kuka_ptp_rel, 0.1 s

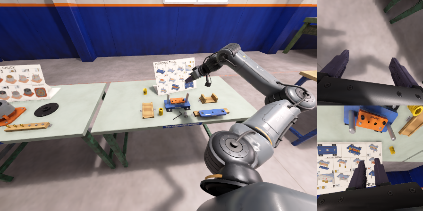R joints 83 137 -64 103 -69 8 100, 174 -770 1129, 53 -36 -77, 60 80 4, 22. L joints 40 29 -52 91 -72 -40 -77, 503 96 744, 23 -25 -94, -36 -92 16, 94. Torso joints 367. Base. Head -73 43. Camera 184 -79 1506, 21 -70 -68, -96 -29 0

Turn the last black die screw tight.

R: PTP_REL {A1 -6.12, A2 -1.71, A3 1.29, A4 -2.75, A5 -0.22, A6 2.35, A7 0.55}
L: PTP_REL {A1 0.06, A2 -0.03, A3 0.03, A4 0.11, A5 -0.20, A6 -0.01, A7 0.21}
SET_torso({t1 -1.0})
